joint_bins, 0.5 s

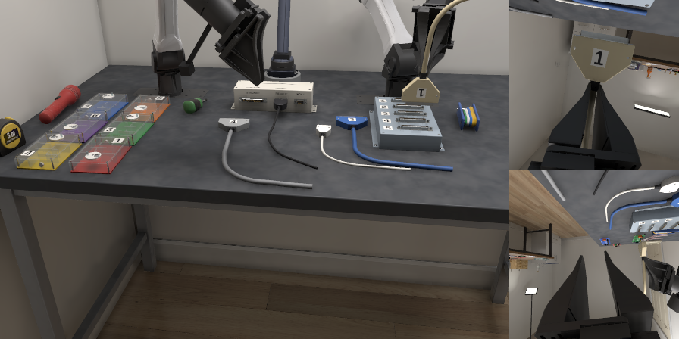R joints 30 19 81 42 54 -46, 435 1 170, 14 76 -64, -99 8 -12, 27. L joints -24 -54 150 21 55 -16, 308 314 155, 90 -23 -38, 24 97 -1, 10. Camera 1288 142 447, -87 -15 -47, -16 99 -2

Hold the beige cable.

131 130 125 125 128 132 92 125 124 147 113 125 127 0
